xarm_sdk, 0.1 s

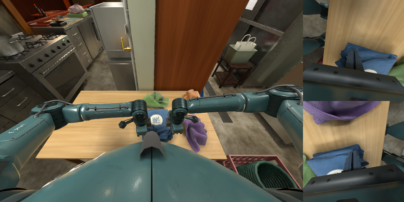R 355 -114 876, -1 0 -100, -99 -10 1, 3. L 347 48 877, 0 -1 -100, 99 11 0, 2. Base. Head 0 49. Camera 107 0 1408, 66 0 -75, 0 -100 0
right.set_servo_cartesian([355.4, -113.9, 876.0, 179.5, -0.1, -84.0])
right.set_gripper_position(20)
left.set_servo_cartesian([346.5, 47.7, 876.8, -179.8, 0.3, 96.3])
left.set_gripper_position(19)
base.move(0.0, 0.0, 0.0)
head.move(0.1, 48.8)

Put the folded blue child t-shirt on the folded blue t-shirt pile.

right.set_servo_cartesian([356.5, -114.4, 867.8, 179.5, -0.1, -84.0])
right.set_gripper_position(5)
left.set_servo_cartesian([347.8, 47.6, 869.9, -179.7, 0.3, 96.3])
left.set_gripper_position(0)
base.move(0.0, 0.2, 0.0)
